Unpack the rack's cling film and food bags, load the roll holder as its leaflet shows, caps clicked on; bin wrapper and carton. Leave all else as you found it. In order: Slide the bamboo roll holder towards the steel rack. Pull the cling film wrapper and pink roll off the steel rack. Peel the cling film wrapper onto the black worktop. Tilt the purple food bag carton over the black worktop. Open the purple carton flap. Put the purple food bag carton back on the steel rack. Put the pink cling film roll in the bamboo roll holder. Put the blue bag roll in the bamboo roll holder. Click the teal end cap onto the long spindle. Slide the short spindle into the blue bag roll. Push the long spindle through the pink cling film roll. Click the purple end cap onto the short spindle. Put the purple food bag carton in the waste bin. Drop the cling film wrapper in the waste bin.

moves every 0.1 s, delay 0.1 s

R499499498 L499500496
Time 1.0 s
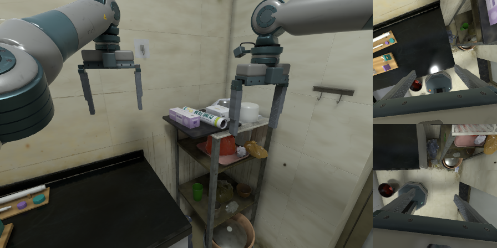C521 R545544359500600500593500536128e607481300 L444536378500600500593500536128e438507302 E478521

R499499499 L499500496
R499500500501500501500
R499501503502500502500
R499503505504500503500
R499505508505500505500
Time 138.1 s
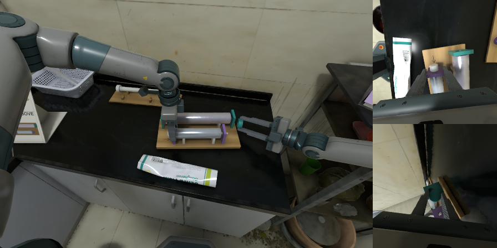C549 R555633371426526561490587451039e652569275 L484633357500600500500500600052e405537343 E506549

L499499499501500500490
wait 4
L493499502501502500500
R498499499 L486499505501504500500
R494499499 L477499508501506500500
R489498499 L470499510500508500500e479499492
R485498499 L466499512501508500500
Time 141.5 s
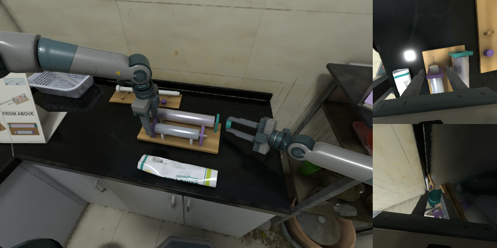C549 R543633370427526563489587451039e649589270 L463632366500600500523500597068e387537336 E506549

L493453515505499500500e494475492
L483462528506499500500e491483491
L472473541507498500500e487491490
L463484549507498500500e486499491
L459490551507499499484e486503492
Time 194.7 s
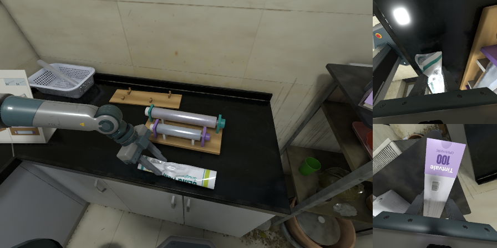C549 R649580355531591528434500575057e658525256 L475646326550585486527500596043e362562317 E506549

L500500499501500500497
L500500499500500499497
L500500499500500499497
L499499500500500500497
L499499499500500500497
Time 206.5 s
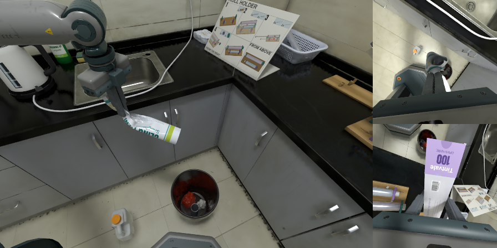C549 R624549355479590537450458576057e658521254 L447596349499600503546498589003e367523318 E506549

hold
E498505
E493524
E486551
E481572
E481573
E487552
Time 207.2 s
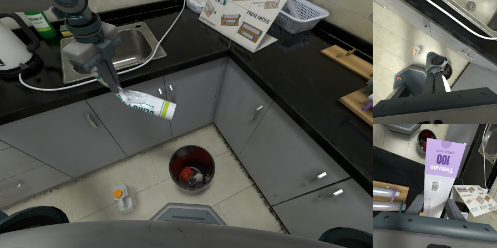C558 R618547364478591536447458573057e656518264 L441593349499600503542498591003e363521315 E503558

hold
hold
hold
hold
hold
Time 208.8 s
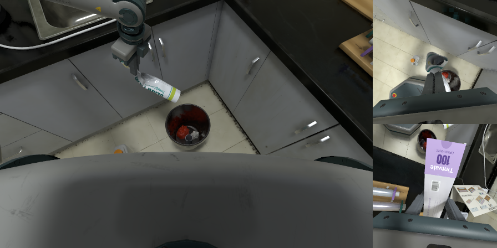C569 R612544373476591535444458571057e655515275 L450630354474596508547505588003e387532337 E500569

L524560508505506507500
L524560508506507506500
L524560508507507506500e547544513
L524560508507508506500e549543510
L524560508508508505500e549545506
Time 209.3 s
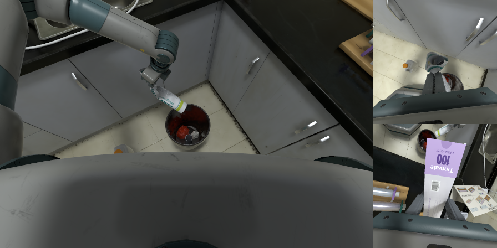C569 R611544373476591535443458571057e655515275 L461657358465592518554505584003e408551346 E500569

L523561507509509505500
L522561506512510504500
L521557505513510504500
L515540503510508502500
hold
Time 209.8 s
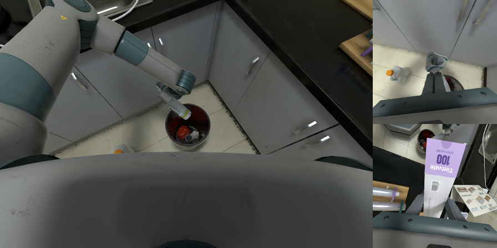C569 R611544373476591535444458571057e654515275 L470682361461585535565498576003e428571346 E500569

hold
hold
hold
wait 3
L498499500
hold
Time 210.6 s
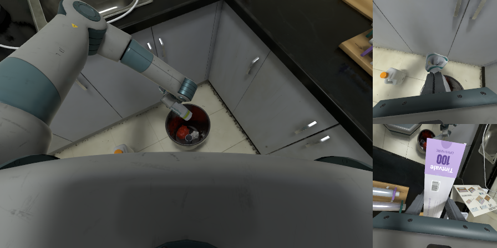C569 R611544373476591535444458571057e654515275 L472685361462584539567496574003e431575346 E500569

hold
hold
L503513498
L506527496
L508538494
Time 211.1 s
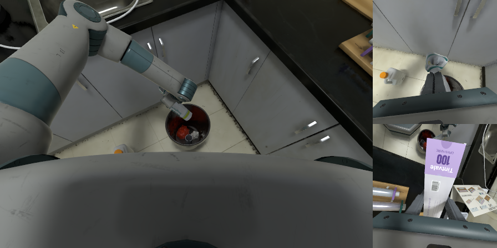C569 R611544373476591535443458571057e654515275 L472688361462584539567496574003e431576345 E500569

L509541494501500500500
L510541494e512540483
L510541494e510541481
L509541494e511540480
L509541494
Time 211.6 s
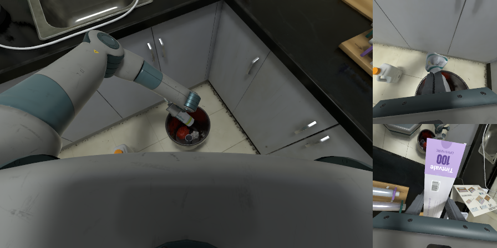C569 R611544373476590535444458571057e654515275 L476706359462584539566496575003e437591340 E500569

L509541494
L509541494
L510541494
L510541494
L510541494
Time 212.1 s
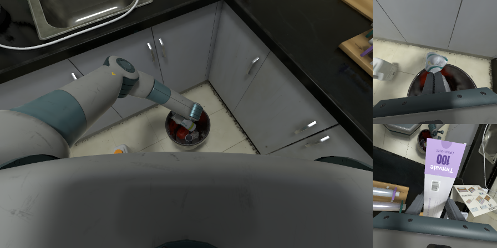C569 R611544373476591535444458571057e654515275 L480724357462584539567496575003e445605331 E500569

L509538494
L506526495
L504513497500501499540
L501504499500500499540
L500500500500500500540
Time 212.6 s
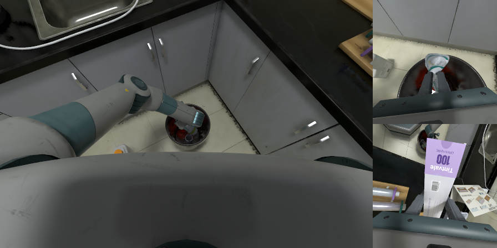C569 R611544373476590535444458571057e654515275 L483736355462584539567496574029e453615322 E500569

L500499499500500500540
L500499499500500500540
L499499500500500500522
L499499500
hold
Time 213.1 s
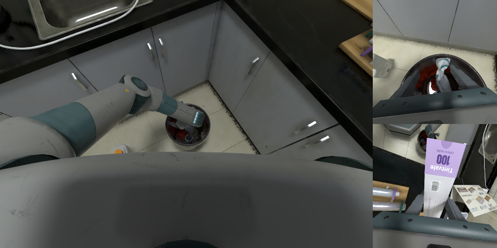C569 R611544373476591535444458571057e654515275 L483736355462584539567496574100e453615322 E500569

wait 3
R480511492497506500500 L502481497
R462524486495512501500 L504463495
R447534481493515501500 L506449494
R443537480492516502500e494496512 L506445493
R444538481492516502500e492493516 L506444493
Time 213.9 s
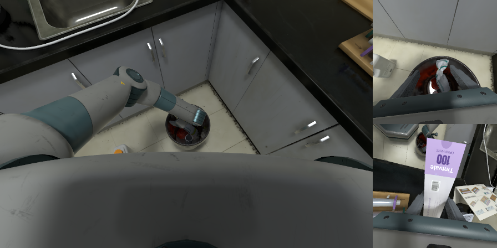C569 R602551370479592533452461578057e654515276 L484727354462584539567496574100e450610327 E500569

R444539482493515502500e489491520 L505443493499499499500
R445540483494514503500e488493523 L502442494496499497500
R444542483494514503500e485493527 L498440496492498494500
R445542485495514503500e481493532 L489438500490498492500
R445543485495513503500e477493536 L482436503489497490500
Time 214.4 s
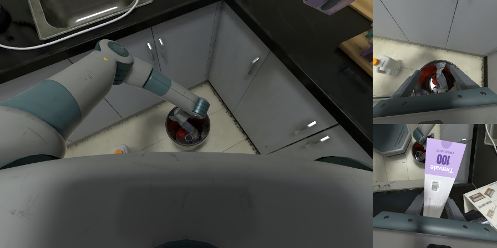C569 R578569363484595528472468591057e649512285 L486703351465587536566496575100e442594338 E500569

R446544486495513503500 L475435505489497491500
R447545487495512503500 L472435506490497492500
R448546488496512503500 L470435507492498493500
R448546488496512503500 L468436507493498493500
R448547489497512503500e462506548 L466437508493498494500
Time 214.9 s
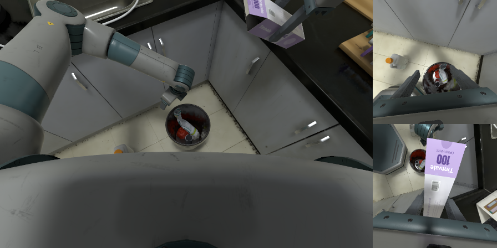C569 R556588358486596524491474596057e639510301 L476676353476595522563499577100e418572345 E500569

R449548489497511503500e457510549 L465437508494498494500
R450549490497511503500e456516548 L465437509495498495500
R451549491497511503500e455523547 L465438508495498495500
R451550492497511504500e453530545 L465438508495498496500
R452551492498511504500 L465438508496498496500
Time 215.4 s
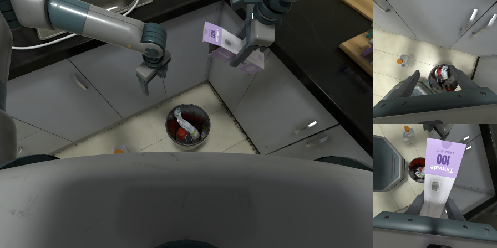C569 R534609354486597522509479597057e621514322 L462649357484598513561499579100e394552341 E500569

R453552493498510504500 L464438509496498496500
R453552493498510504500 L465438508497498496500e459463473
R454553495499510504500 L465438508497498496500e463464472
R456554495499510505500 L465438508497498496500
R458555496499510505500 L466437508497498496500
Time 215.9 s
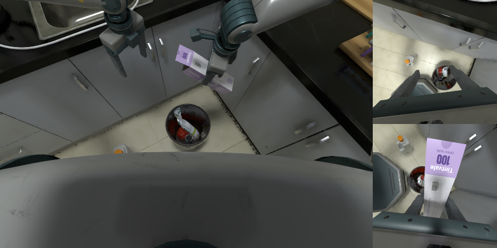C569 R514632351485597521525484595057e602531338 L447623361490599508559500581100e376535330 E500569

R459556497499510505500e464557514 L467437507498498497500
R460557498499509505500e465556510 L468437506498498497500
R462559499500509506500e467558505 L470440506498498497500
R465560501500509506500 L479457504499499498500
R468561502500510506500 L489477501
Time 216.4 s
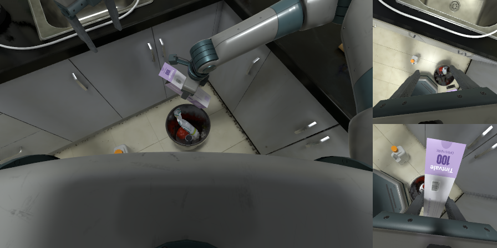C569 R496657350481596521539488591057e585555345 L433597364496600504557499582100e363524317 E500569

R471562504500510507500
R475564506501509508500e484562486
R481566508501509509500e491561481
R488566510501509510500e496559477 L501499499500500500500
R497566513501508511500e504557473
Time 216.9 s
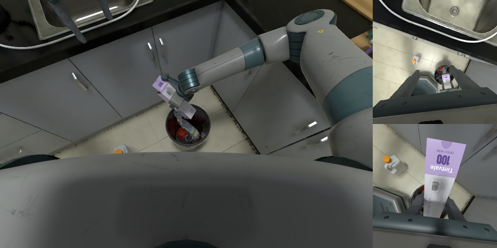C569 R484684352474594523553493585057e576581341 L430591365497600504557499582100e362522315 E500569

R505562514502508511500e509552472
R508544511502505508500
R507523507
R504506504
hold
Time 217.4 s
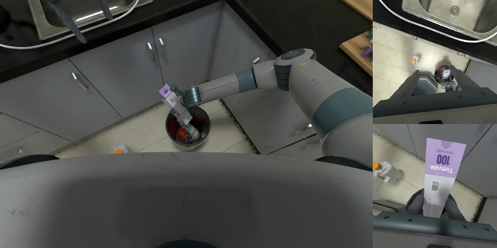C569 R483706356465590527561500579057e578599331 L430591365497600504557499582100e362522315 E500569

hold
hold
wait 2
R501498501 L502498499
L503498499
hold
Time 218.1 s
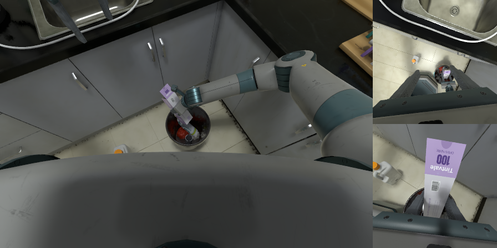C569 R484707357465589528561500579057e578600331 L430591365497600504557499582100e362522315 E500569

R501499500
hold
hold
R504513497
R507527495
R509538493
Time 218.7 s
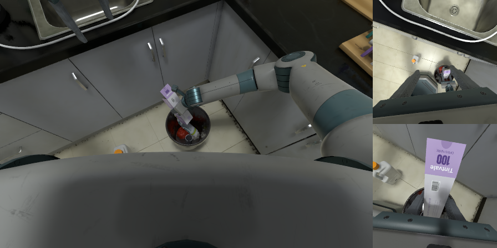C569 R484709357465590527561500579057e578600331 L431591365497600504557499582100e362522315 E500569

R509540492
R510541492e494525483
R510541492e492524483
R510541492e491523483
R510541492e490524482
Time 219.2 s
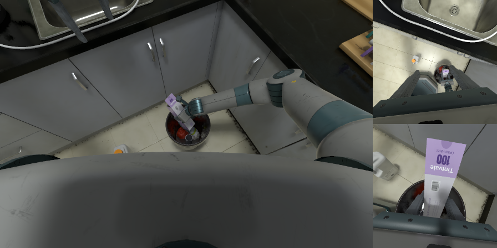C569 R488727354465590527561500579057e576611324 L431591365497600504557499582100e362522315 E500569

R510541492e489524481
R510541493e487523480
R510541492e485523479
R511541492e483523479
R510541492e480523478
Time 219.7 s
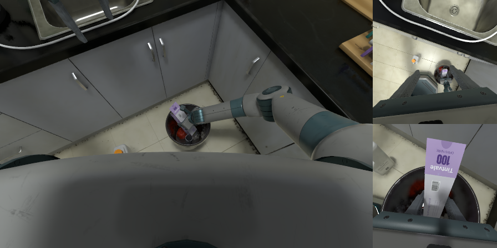C569 R492745351465590527561500579057e572621316 L431591365497600504557499582100e362522315 E500569

R510538493e478521479
R507526495e483515484
R504512497501500500540e490507491
R502504498500501500540e496503497
R500500500500501500528e497501499
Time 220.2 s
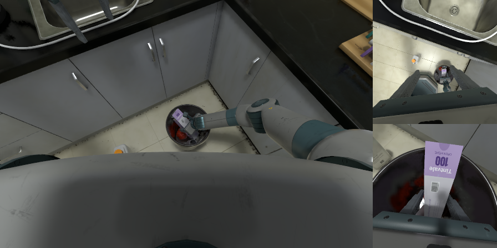C569 R495757349465589527561500579087e565628309 L431591365497600504557499582100e362522315 E500569

Re498500500
hold
hold
hold
hold
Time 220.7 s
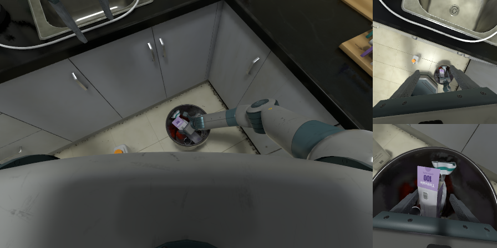C569 R495757349465590528562500579099e565628308 L431591365497600504557499582100e362522315 E500569

hold
hold
hold
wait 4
R502483498
R504466496
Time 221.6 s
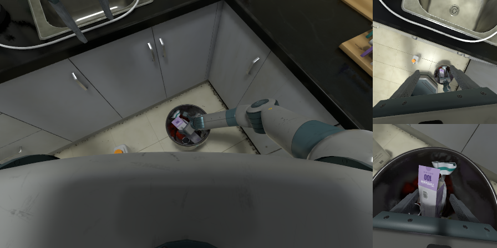C569 R495757349465590528562500579099e565628308 L431591365497600504557499582100e362522315 E500569

R506453496e542477518
R506449495e540475519
R506449495e536473518
R505450496e531473518
R502453500497500501500
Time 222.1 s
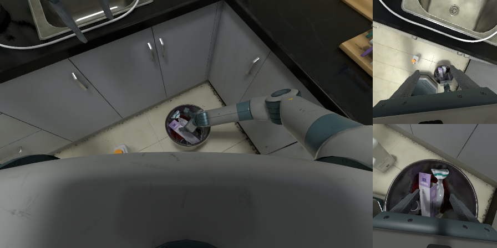C569 R497740347465590528562499579099e580620314 L431591365497600504557499582100e362522315 E500569

R497459506494500501500
R491469514491501500500e486460537
R486479521488502500500e467457541
R483485526486502500500e455456541
R483484528486503500500e456461533
